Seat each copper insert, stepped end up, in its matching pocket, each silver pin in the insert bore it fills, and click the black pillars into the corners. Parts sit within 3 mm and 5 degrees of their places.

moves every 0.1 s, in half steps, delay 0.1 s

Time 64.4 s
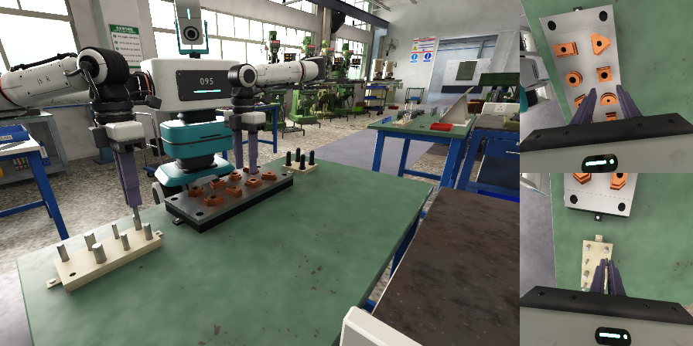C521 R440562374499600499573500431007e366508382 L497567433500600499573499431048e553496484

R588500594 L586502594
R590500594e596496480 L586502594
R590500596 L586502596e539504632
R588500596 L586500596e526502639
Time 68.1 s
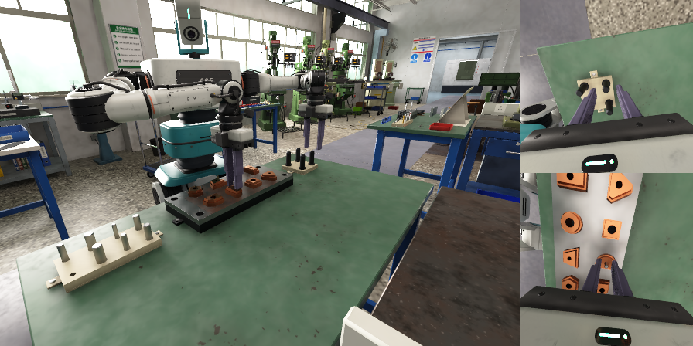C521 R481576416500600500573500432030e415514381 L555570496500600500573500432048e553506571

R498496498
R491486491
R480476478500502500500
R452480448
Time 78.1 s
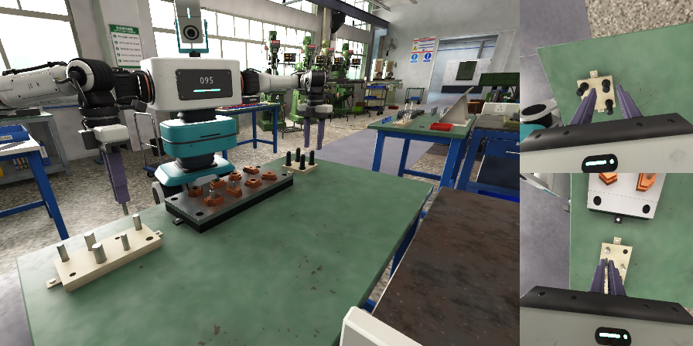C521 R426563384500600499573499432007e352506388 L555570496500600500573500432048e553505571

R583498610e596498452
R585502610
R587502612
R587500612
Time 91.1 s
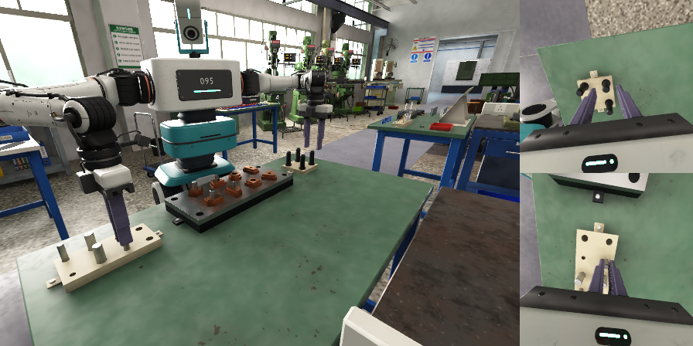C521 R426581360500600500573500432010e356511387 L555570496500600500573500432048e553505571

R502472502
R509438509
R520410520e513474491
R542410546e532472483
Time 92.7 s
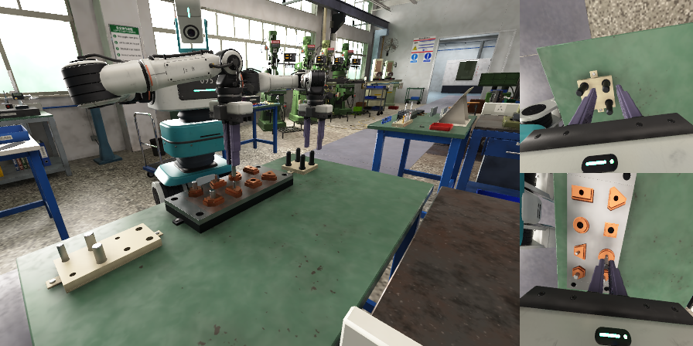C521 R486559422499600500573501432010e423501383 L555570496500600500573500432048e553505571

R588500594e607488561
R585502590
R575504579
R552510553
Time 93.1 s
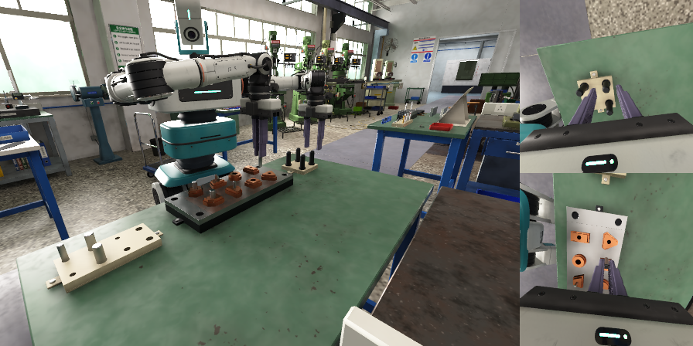C521 R504559442499600500573501432010e445500397 L555570496500600500573500432048e553506571

R528520526
R511526509
R504526500
R500518498
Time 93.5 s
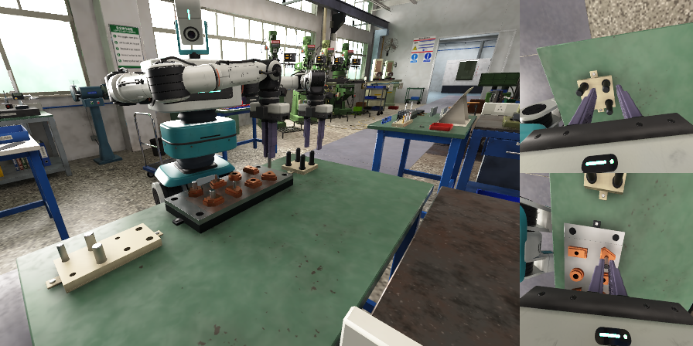C521 R508565446500600500573500432010e448503400 L555570496500600500573500432048e553506571

R498510498
R500504500
hold
hold
hold
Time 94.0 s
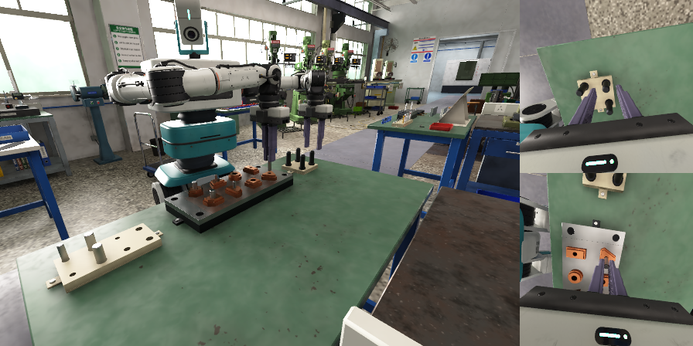C521 R508566446500600500573500432010e448504400 L555570496500600500573500432048e553506571

R500506500
R500514500498500500500
R500518500
R500520500
R500524500
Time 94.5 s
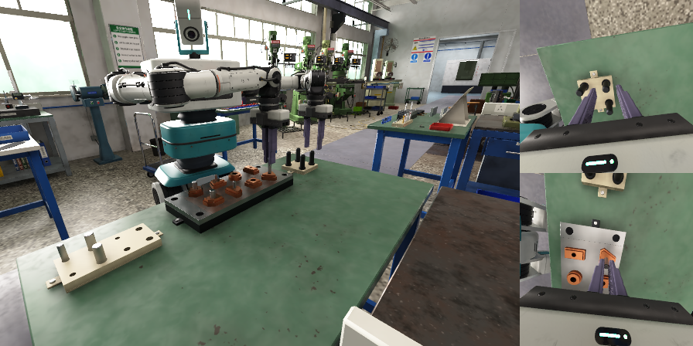C521 R508569445500600499573500432010e448505400 L555570496500600500573500432048e553506571

R500528500
R500526500
R500522500
R500516500
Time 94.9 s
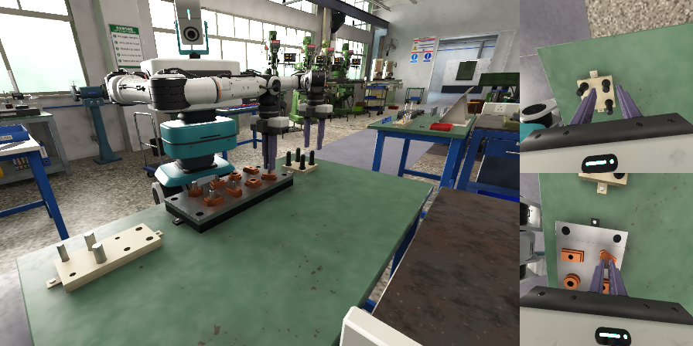C521 R508575445500600499573500432010e448508400 L555570496500600500573500432048e553506571

R500508500
hold
R500502500
hold
hold
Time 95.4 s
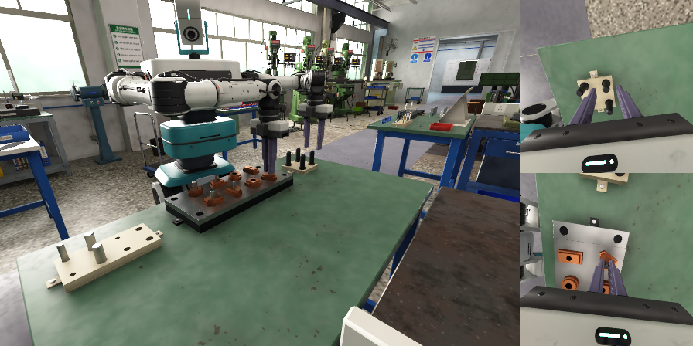C521 R508576446500600499573499432010e448509400 L555570496500600500573500432048e553506571

R500502500500500500520
hold
hold
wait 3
R496490496e496490496
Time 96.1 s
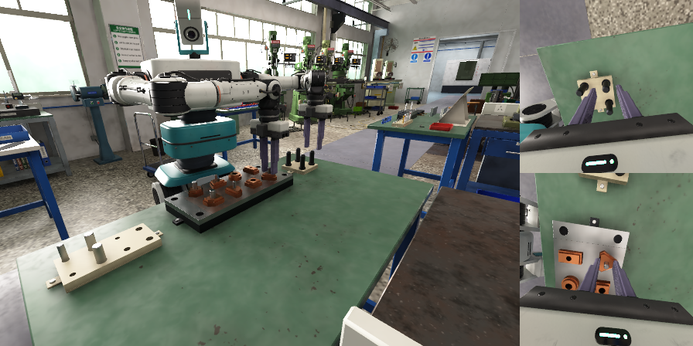C521 R508576446500600499573499432030e448509400 L555570496500600500573500432048e553506571

R489476487e491478489
R471466467
R445466441
R425474419
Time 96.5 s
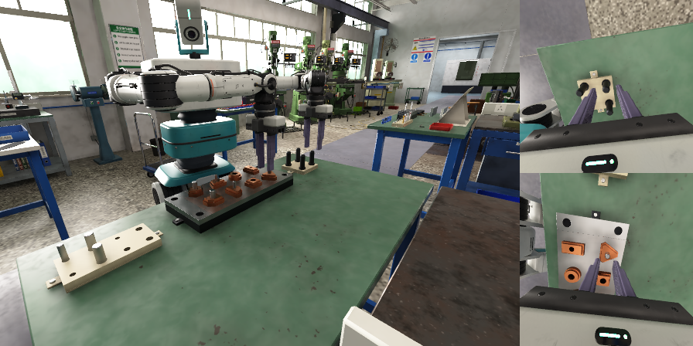C521 R501570438501600499573499432030e441505393 L555570496500600500573500432048e553506571

R415490410
R414498408
R412502406e388500452
R410502404e385496464
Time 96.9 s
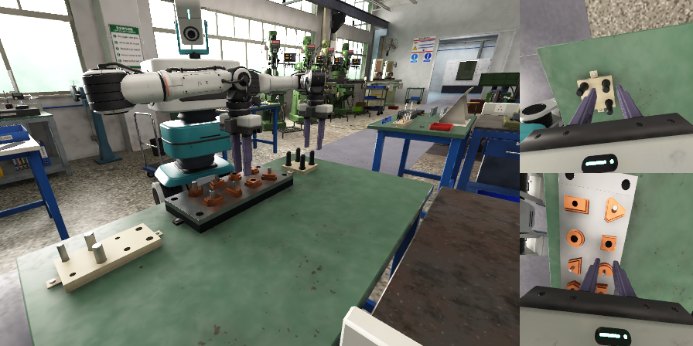C521 R482568418501600499573499432030e416505381 L555570496500600500573500432048e553505571

R410502404
R412500406
R412500406
R412500406
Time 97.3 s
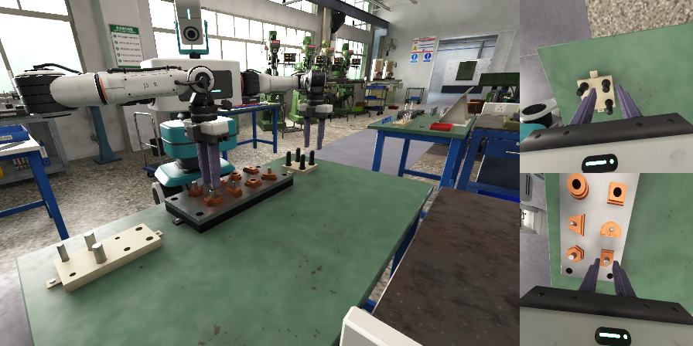C521 R462569397501600500573499432030e389506377 L555570496500600500573500432048e553506571

R414500406
R414500406e404496518
R412500406e414494525
R412500404e424496525
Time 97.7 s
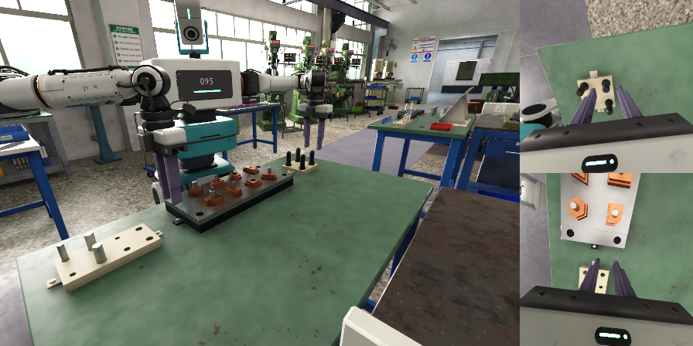C521 R442568376501600500573499432030e367506382 L555570496500600500573500432048e553506571

R414500404
R418502409
R421504415
R437514434
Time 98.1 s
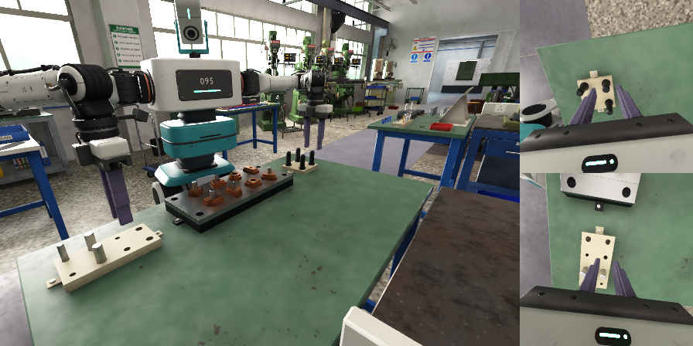C521 R423569356501600500573500432030e354506387 L555570496500600500573500432048e553505571

R461532461
R484544481
R497548494
R500542498500500500500
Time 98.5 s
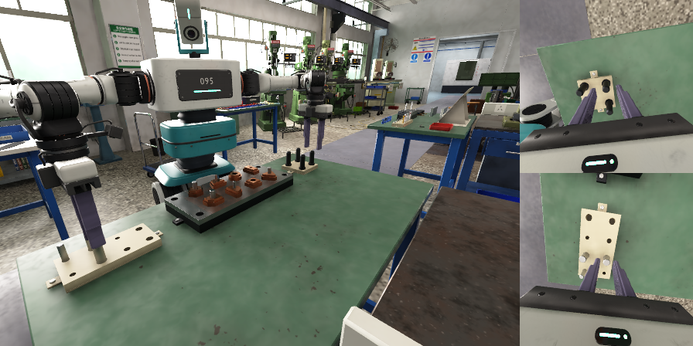C521 R417578350500600500573500432030e352508388 L555570496500600500573500432048e553505571

R500528500
R500514500
R502504500
hold
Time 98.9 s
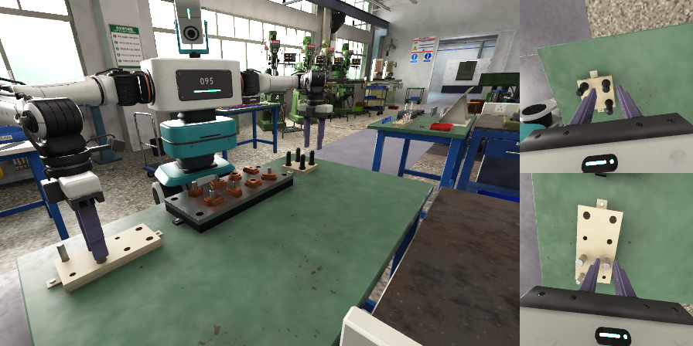C521 R417582350500600500573500432030e353509388 L555570496500600500573500432048e553505571

hold
hold
R500498500500500500470
hold
R500500500
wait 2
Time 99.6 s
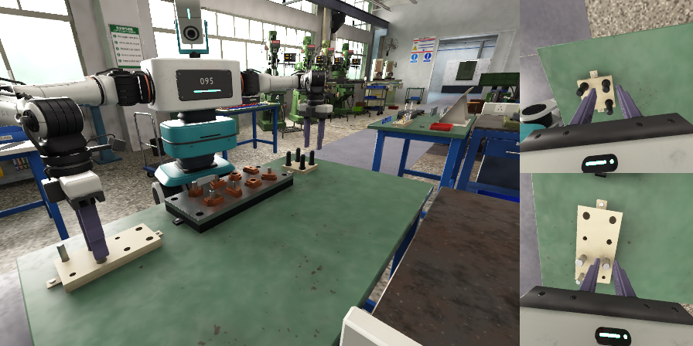C521 R417581350500600500573500432020e353509388 L555570496500600500573500432048e553505571

hold
R500494500
R500484500
R506456505
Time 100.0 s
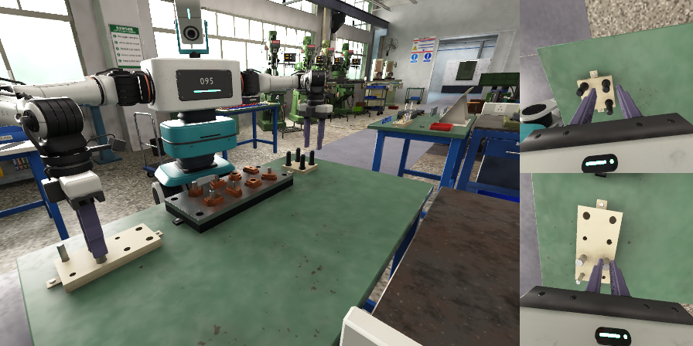C521 R417581350500600500573500432017e353509388 L555570496500600500573500432048e553505571

R513420515e502478496
R533406537e515474493
R561416565e529478484
R581444585e548480476
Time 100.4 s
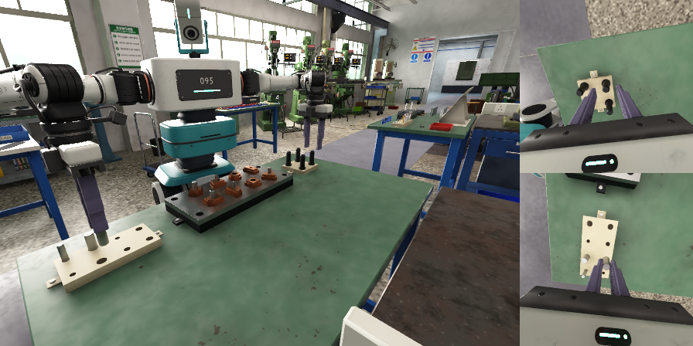C521 R423564356501600500573499432017e356504386 L555570496500600500573500432048e553505571

R590474596
R594494602
R596500603
R596500603
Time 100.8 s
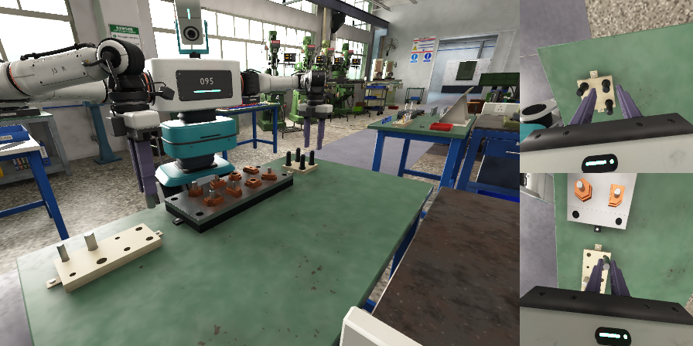C521 R443558377500600499573500432017e372502380 L555570496500600500573500432048e553506571

R596500603e608488483
R596500603e617486492
R596500603e622490501
R596500603e624492511
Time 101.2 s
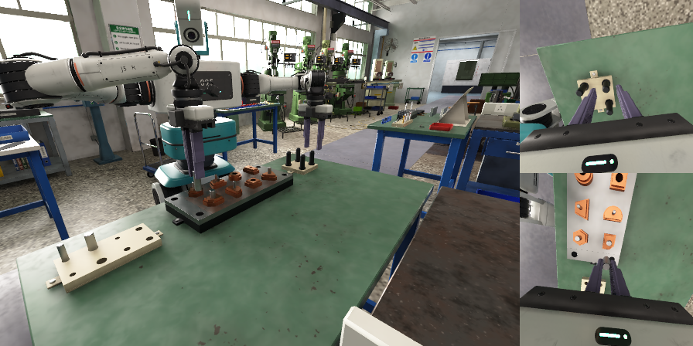C521 R468558403499600499573500432017e398500377 L555570496500600500573500432048e553506571

R596502603e628492525
R594502598e619494534
R588502592e611494544
R568508572
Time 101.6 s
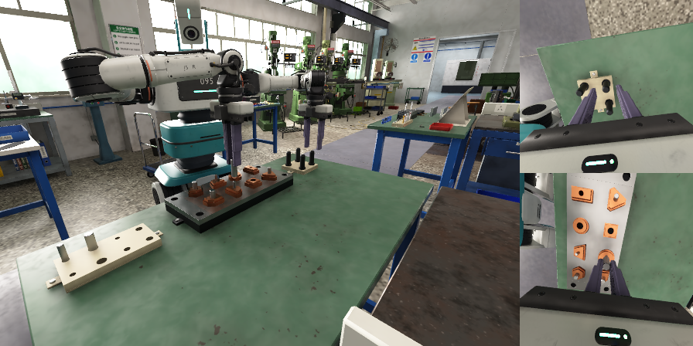C521 R488559425499600500573500432017e426498385 L555570496500600500573500432048e553506571

R541516542
R521522518
R508526505
R500522500
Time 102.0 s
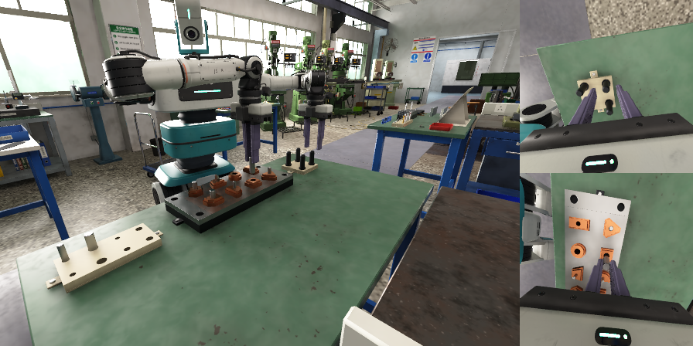C521 R494564431500600500573500432017e433500388 L555570496500600500573500432048e553506571

R498514498
R500506498
hold
hold
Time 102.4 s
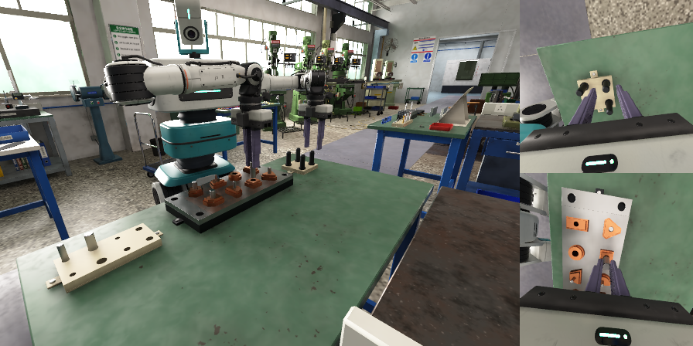C521 R494566431500600500573500432017e433502388 L555570496500600500573500432048e553506571

R500500500
hold
R500502500
R500508500
R500514502
R500518502
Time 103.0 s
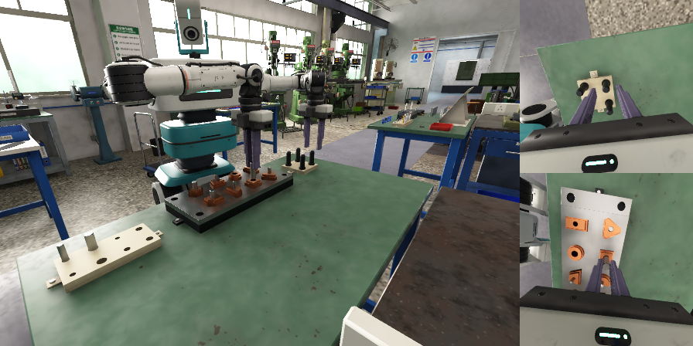C521 R494567431500600500573500432017e433503388 L555570496500600500573500432048e553506571

R500522500
R500528500
R500528500
R500524500
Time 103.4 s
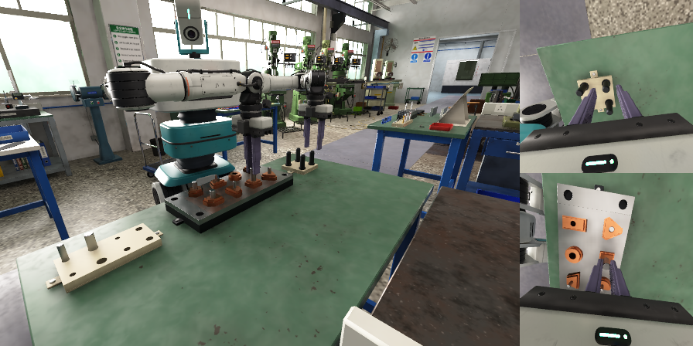C521 R494573431500600500573500432017e433506388 L555570496500600500573500432048e553506571

R500518500
R500512500
hold
R500502500
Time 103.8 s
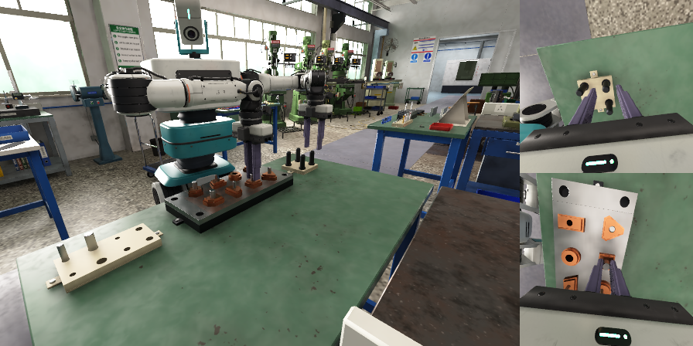C521 R494576431500600500573500432017e433507388 L555570496500600500573500432048e553506571

hold
hold
R500500500
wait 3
R500500500500500500514
R500500500500500500513
hold
hold
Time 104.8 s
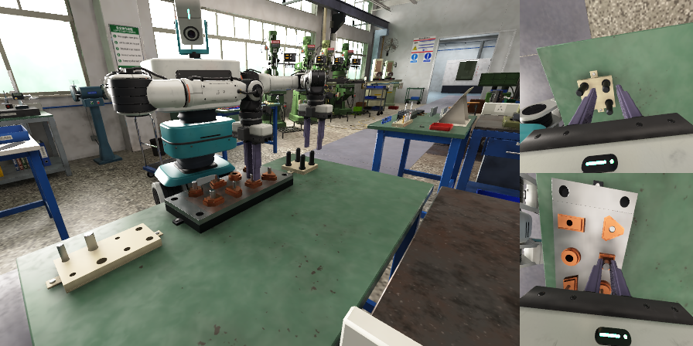C521 R494576431500600500573500432031e433507388 L555570496500600500573500432048e553506571

hold
hold
R500494500
R500482500
R496462496
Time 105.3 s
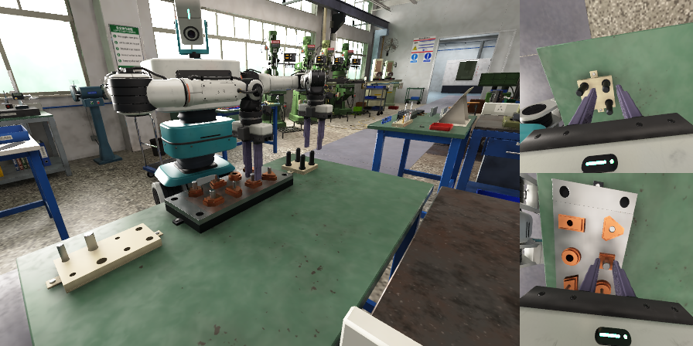C521 R494573431500600500573500432030e433506388 L555570496500600500573500432048e553506571

R489436489
R470426475
R440448451
R416476428
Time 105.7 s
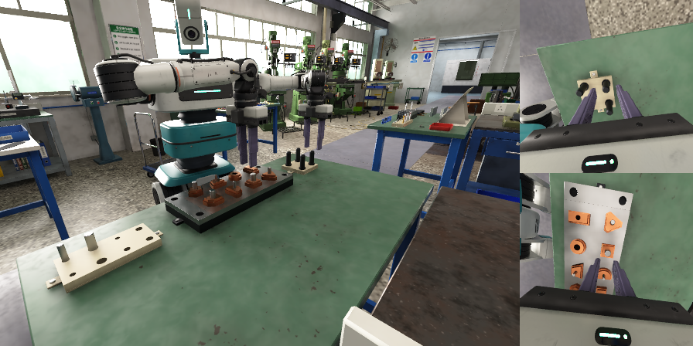C521 R484560423501600500573499432030e424500384 L555570496500600500573500432048e553506571

R401492417e377496459
R395498413
R395500411
R395502411
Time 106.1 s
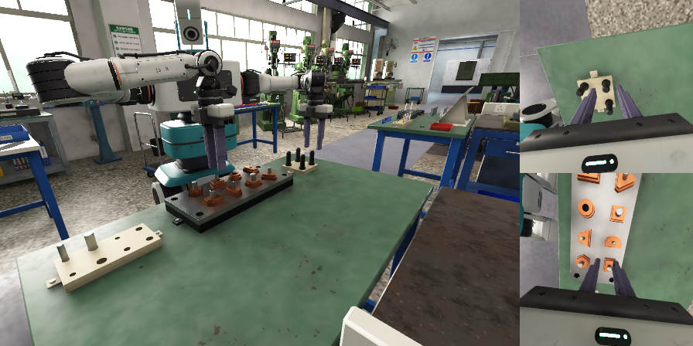C521 R464559406501600500573499432030e395501377 L555570496500600500573500432048e553506571

R393502410
R393502410
R395502411e381502532
R395502411
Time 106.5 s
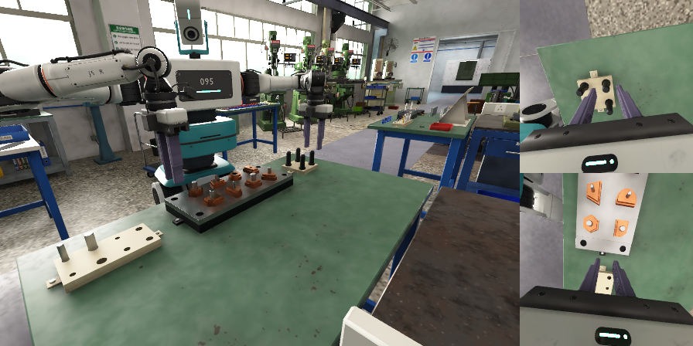C521 R437560384501600500573500432030e365503382 L555570496500600500573500432048e553506571

R395500411
R395500411
R395500413
R397506413
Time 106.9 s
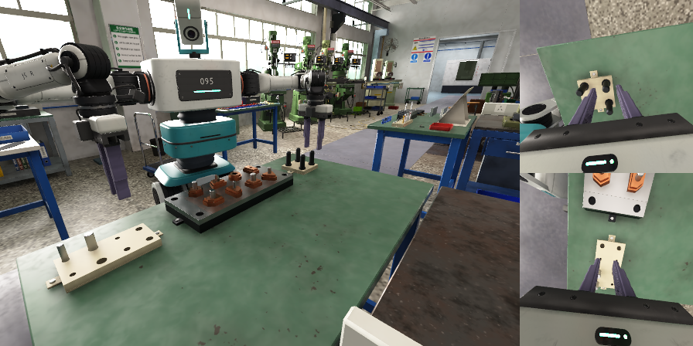C521 R414560364501600501573500432030e347505392 L555570496500600500573500432048e553506571

R403520417
R420538431
R450560455
R476572478
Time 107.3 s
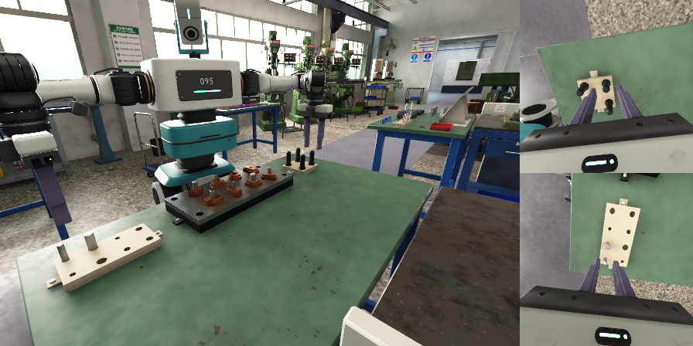C521 R398570352501600501573500432030e340506398 L555570496500600500573500432048e553506571

R493570491
R500558498
R502538500
R502518500
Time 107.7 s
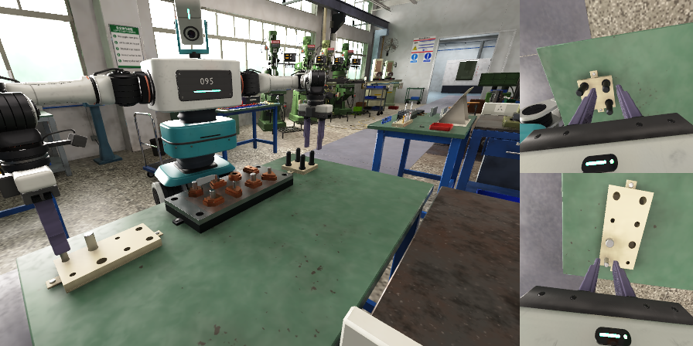C521 R398581351500600500573500432030e339508398 L555570496500600500573500432048e553506571

R502506500
hold
hold
R500500500500500500470
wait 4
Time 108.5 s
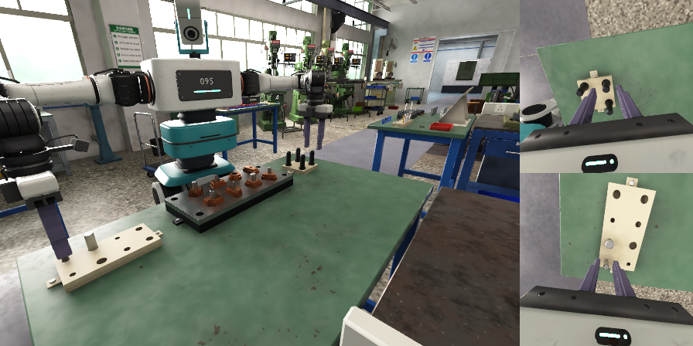C521 R398582351500600500573500432030e339508398 L555570496500600500573500432048e553506571

hold
hold
hold
hold
R500490500
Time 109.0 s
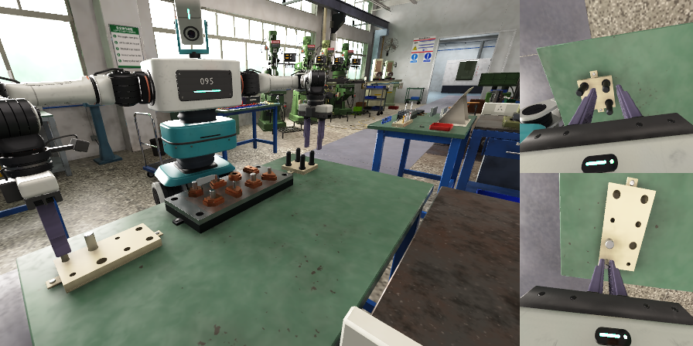C521 R398582351500600500573500432010e339508398 L555570496500600500573500432048e553506571

R500476502
R505444508
R515412517
R537408541
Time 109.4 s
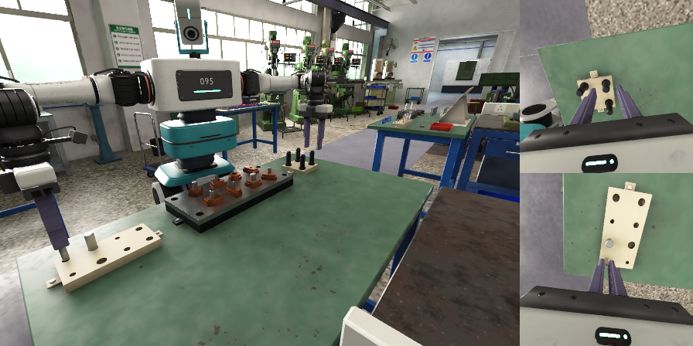C521 R399572353500600500573499432010e339506399 L555570496500600500573500432048e553506571

R558424569e517486483 Le500500498
R573454587e526486478
R580482595
R582498599
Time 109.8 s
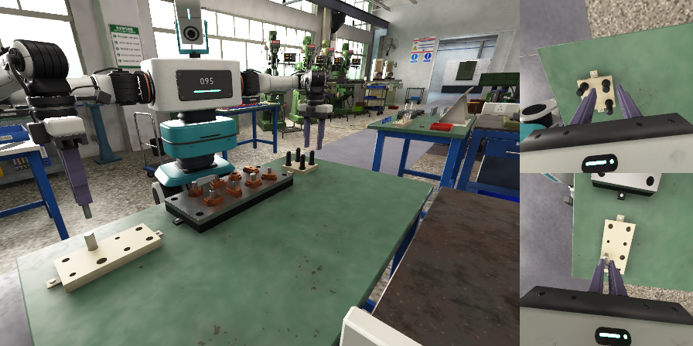C521 R415558371500600499573499432010e344504394 L555570496500600500573500432048e553505571

R582502599
R584502600
R584502600e584486457
R584502600e596482458
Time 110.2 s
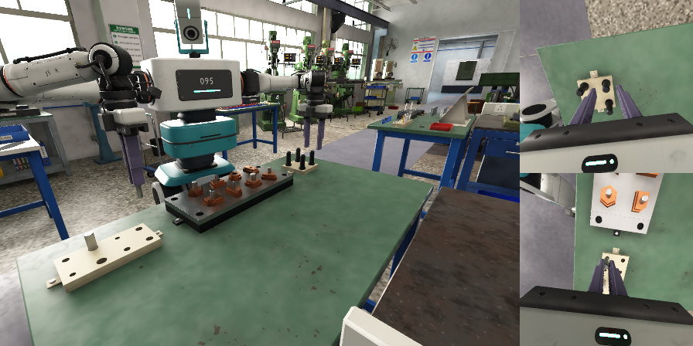C521 R431558390500600499573500432010e360503385 L555570496500600500573500432048e553506571

R584500600
R584500602
R584502600
R584500600
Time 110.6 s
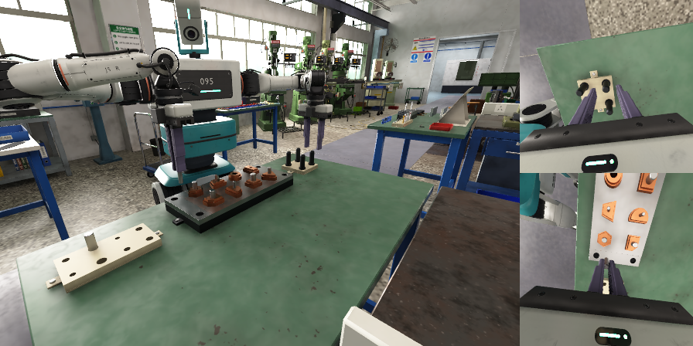C521 R449558411499600499573500432010e387500377 L555570496500600500573500432048e553506571

R584500600
R584500598e638486524
R584500598e631480537
R584502600
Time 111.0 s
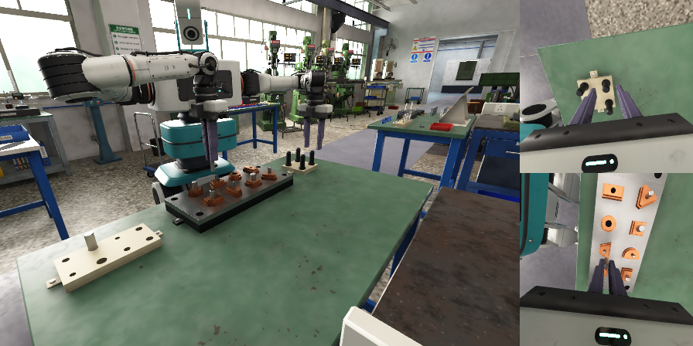C521 R468558433499600499573500432010e419496382 L555570496500600500573500432048e553506571

R584502600
R580502593
R573504585
R553510563
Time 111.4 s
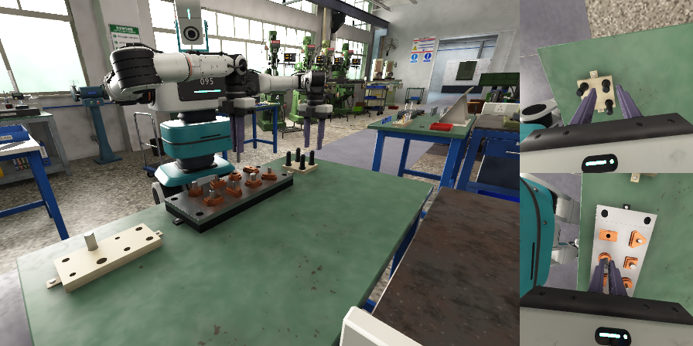C521 R486559454499600499573500432010e443495396 L555570496500600500573500432048e553506571

R531520535
R515526513
R506526505
R500520500
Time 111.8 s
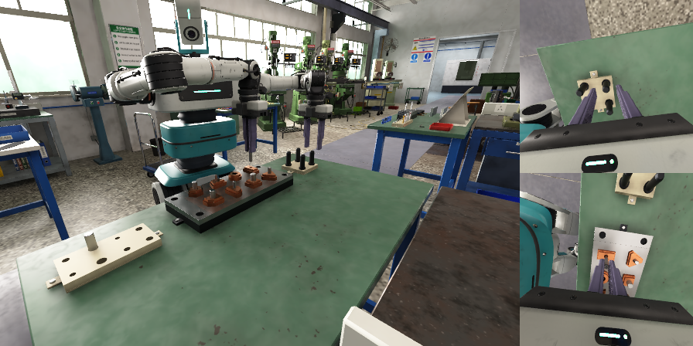C521 R492563461500600500573500432010e448498400 L555570496500600500573500432048e553506571

R500512500
R500506500
hold
hold
